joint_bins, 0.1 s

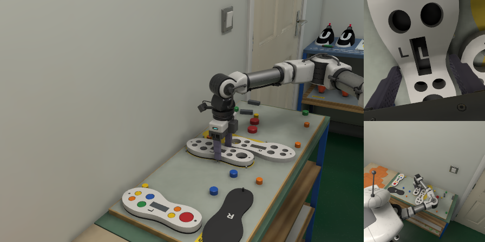R joints 24 91 -89 107 -88 91 -124, 659 243 42, -1 0 -100, 46 -89 -1, 70. Torso joints 570. Base. Camera -97 833 623, 78 -45 -44, -53 -85 -5

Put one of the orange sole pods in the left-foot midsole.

128 131 131 127 131 130 128 163 128 128 128 128
